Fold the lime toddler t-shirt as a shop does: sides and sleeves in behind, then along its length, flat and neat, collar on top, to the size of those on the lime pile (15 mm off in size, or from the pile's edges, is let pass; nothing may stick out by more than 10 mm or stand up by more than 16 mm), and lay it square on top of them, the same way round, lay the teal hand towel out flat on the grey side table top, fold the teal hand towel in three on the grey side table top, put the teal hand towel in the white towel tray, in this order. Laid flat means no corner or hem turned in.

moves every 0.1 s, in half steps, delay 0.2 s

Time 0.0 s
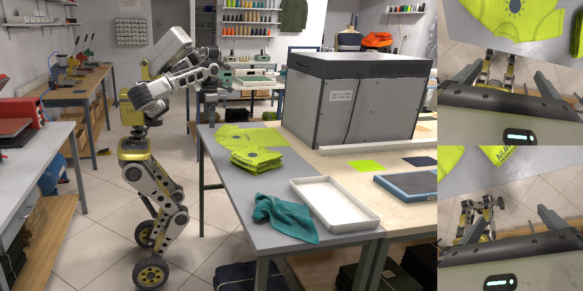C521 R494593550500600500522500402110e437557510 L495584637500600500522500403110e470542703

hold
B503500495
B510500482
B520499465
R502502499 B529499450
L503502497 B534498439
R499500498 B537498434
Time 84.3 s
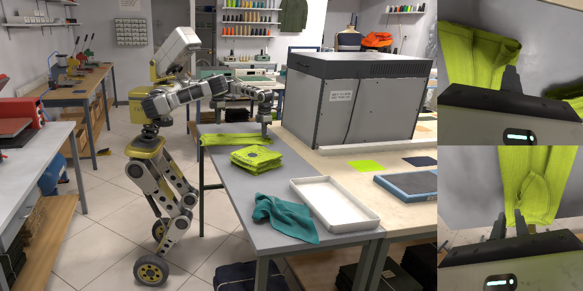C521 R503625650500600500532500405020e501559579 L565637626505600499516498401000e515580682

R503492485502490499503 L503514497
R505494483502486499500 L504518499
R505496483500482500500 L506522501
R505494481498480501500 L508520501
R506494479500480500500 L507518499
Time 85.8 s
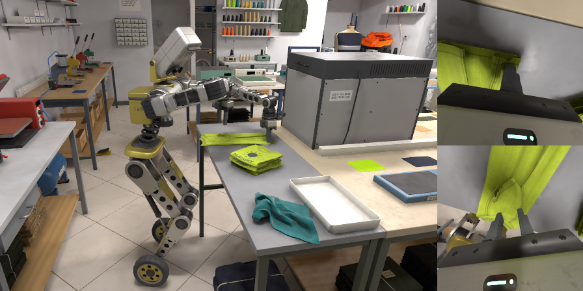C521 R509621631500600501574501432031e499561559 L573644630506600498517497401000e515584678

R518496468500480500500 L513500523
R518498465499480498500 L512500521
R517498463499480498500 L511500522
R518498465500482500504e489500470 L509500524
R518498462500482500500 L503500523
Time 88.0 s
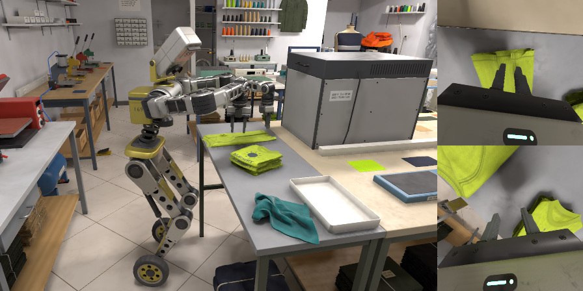C521 R528619595500600501599500487045e489568534 L572631652507600498505498400020e514576700

R501500502500498500500 L503500503 B515500537
L504502505 B520501549
R503500503 B520501550
L498500501 B516501540
B509500522
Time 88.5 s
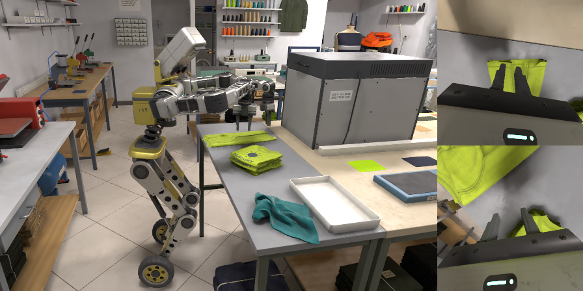C521 R538619608500600501600500499045e510568544 L576631669507600499517498401020e512576712

R497500497 L499498496
hold
hold
hold
hold
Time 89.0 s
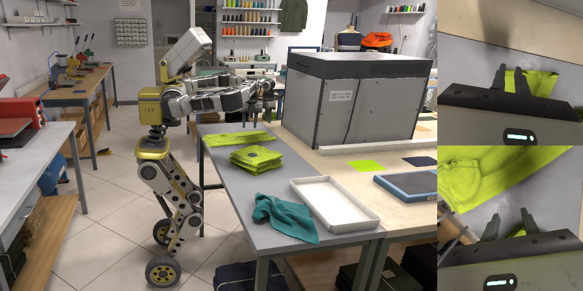C521 R543619614500600501600500505045e516568547 L577631677507600499522498402020e511576715

hold
R504500502 L497500500500504500500
R511502504500498500500 L494498499500510500504
R519504508500496500500 L490498500500518500500
R527504511503494500500 L486498501500526500507
R533506515503494500500 L483498501500532500500
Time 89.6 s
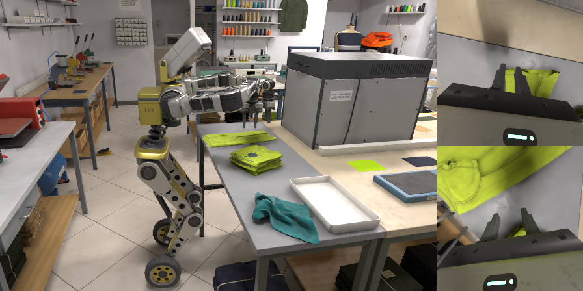C521 R544619615500600501600500506045e516568548 L576631677507600499517498401020e511576716

R537508517503494500500 L482498500500536500511
R538508518503492500500 L482498500500538500500
R536508519503492500500 L482498500500538500503
R534510519502492499500 L482498500501538502500
R532512518502492499500 L484498500500538503504
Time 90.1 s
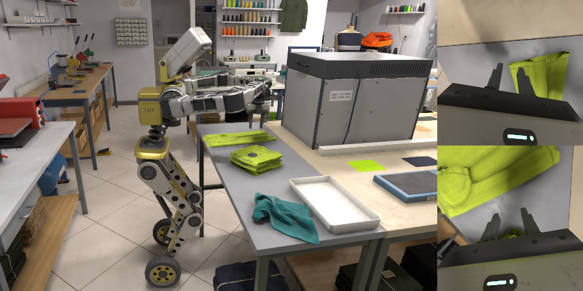C521 R553621618499600503599501511045e519570553 L572630677507600497488498401031e509577720

R531512519501492502500 L486498499498538501500e496494508
R529512520501492502500 L486500499500538500504
R528512518503492500500 L487500497500538500500
R528512518502494499500 L487500497500538500503
R526512520502494499500 L489500499500538500500
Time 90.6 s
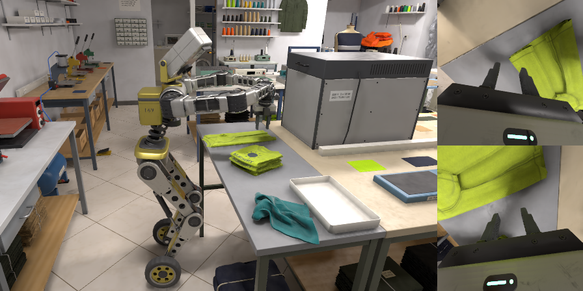C521 R562624624498600505598501520045e522574563 L567630677505600495450498413042e507576724

R522512521503492500500 L492500499500536500500
R521514519503492500500 L492502496500532500500
R521516519502494499500 L493502495500526500500
R519516520500494497500 L495506494500522500500
R518516522499494498500e503502536 L497510490502520499500
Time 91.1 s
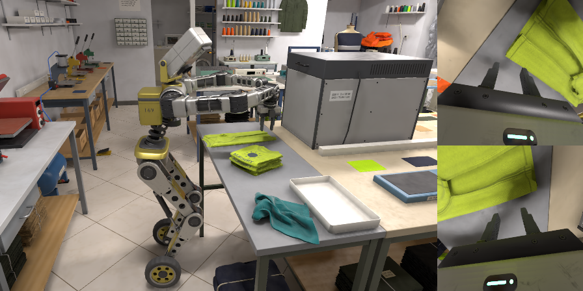C521 R568627629497600506597501526045e524576570 L565630676503600494426498432045e507577725

R516518523500494500500e501506533 L497514484502520499500
R516518523502494499500e502508532 L497514484502520499500
R513520523500494500500 L499516483499520498500
R512520524500494500500 L500518482499520498500
R511520522500494500500 L502518483502518499500
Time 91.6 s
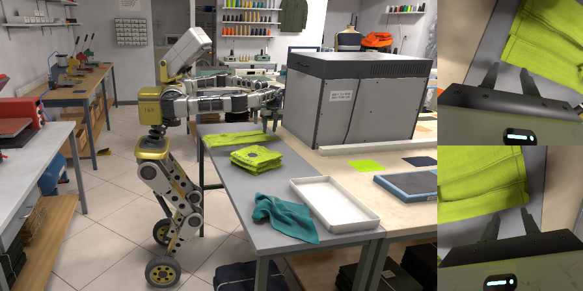C521 R573632635497600507595500532045e525578581 L564633673503600494413499450045e508579723

R508518516502494499500 L502516483502516499500
R504512512 L501512489500510500500
R502506509499498498500 L501506494500506500500
L500502497
R500502500500500500500
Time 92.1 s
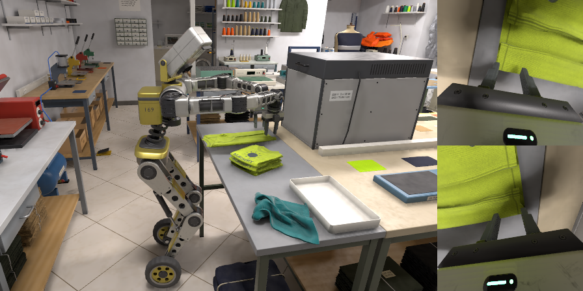C521 R575637640497600507593500536045e525581586 L564637669502600494407500462045e509581721

R502500499
hold
hold
R498504501 L500504500
R498508501 L500508500
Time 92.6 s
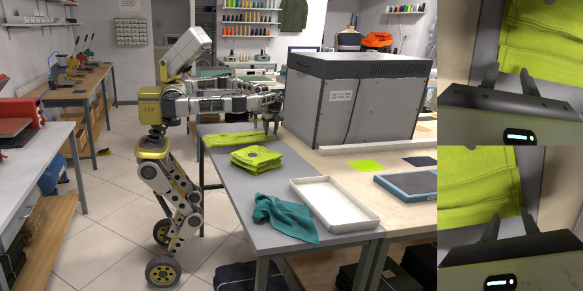C521 R575637640497600506593500537045e524581587 L564637669502600494407500463045e509581721

R500514500 L500514500
R499518498 L500516500
R497518500 L500518497
R497516500 L500518497
R500514500 L500514500
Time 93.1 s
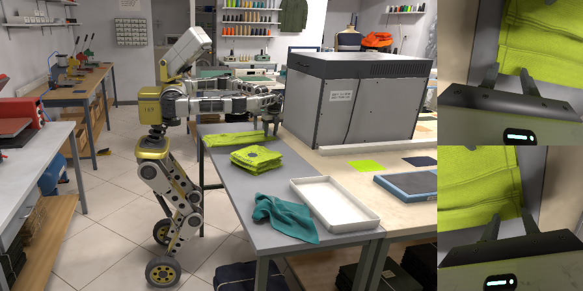C521 R575640641497600506593500537045e525583587 L564640669502600494407500463045e510583720

R500510500 L501510502
R500506500
L500502500
R500500500
hold
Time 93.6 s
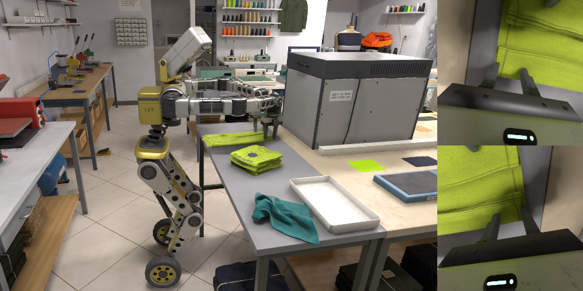C521 R575643641497600506593500537045e525584587 L564643669502600494407500463045e510584720

hold
R500502500 L500502500
R500504500 L500506500
R500506500 L500508500
R500506500 L500508500
L499508498
R500502500 L499508498
